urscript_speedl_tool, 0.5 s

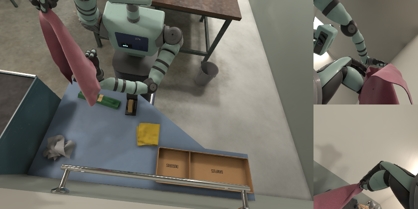R -202 192 294, -51 80 -31, -44 -56 -70, 0, tips 10 33 105, 16 40 105, 4 41 106. L -194 404 347, 14 -71 -69, -19 67 -72, 28, tips 13 -19 104, 18 -59 105, 3 -60 105. Base. Camera 875, 10 90 43, 99 -11 0

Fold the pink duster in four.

speedl(in_tool([0.000, 0.000, 0.000, 0.00, 0.00, 0.00]), a=5) # right
rq_move(255) # right
set_thumb([0.000, 0.000, 0.000]) # right
set_index([0.000, 0.000, 0.000]) # right
set_middle([0.000, 0.000, 0.000]) # right
speedl(in_tool([0.000, 0.000, 0.000, 0.00, 0.00, 0.00]), a=5) # left
rq_move(166) # left
set_thumb([0.000, 0.000, 0.000]) # left
set_index([0.000, 0.000, 0.000]) # left
set_middle([0.000, 0.000, 0.000]) # left
set_base([0.000, 0.000, 0.000])
